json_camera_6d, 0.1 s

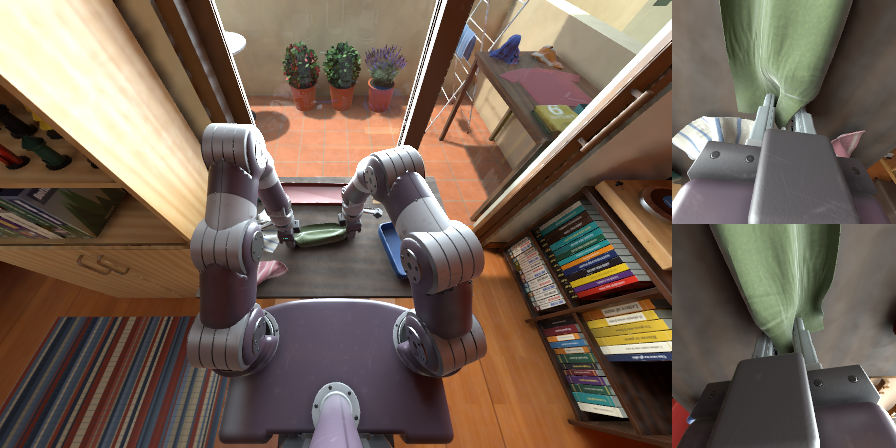R 54 33 865, 0 54 84, -16 -83 53, 24. L -170 64 845, 0 53 85, 12 84 -52, 25. Base. Head 0 57. Camera 760, 0 -54 -84
{"right": {"position": [0.054, 0.033, 0.865], "rotation": [-0.987, 0.133, -0.090, -0.160, -0.830, 0.534], "gripper": 0.024}, "left": {"position": [-0.170, 0.064, 0.845], "rotation": [0.993, -0.102, 0.063, 0.120, 0.843, -0.524], "gripper": 0.025}, "base": [0.000, 0.000, 0.000], "head": [0.000, 1.001]}

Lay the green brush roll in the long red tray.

{"right": {"position": [0.055, 0.034, 0.865], "rotation": [-0.987, 0.133, -0.089, -0.161, -0.831, 0.533], "gripper": 0.018}, "left": {"position": [-0.170, 0.064, 0.845], "rotation": [0.993, -0.102, 0.063, 0.120, 0.842, -0.525], "gripper": 0.019}, "base": [0.000, 0.000, 0.000], "head": [-0.002, 1.001]}
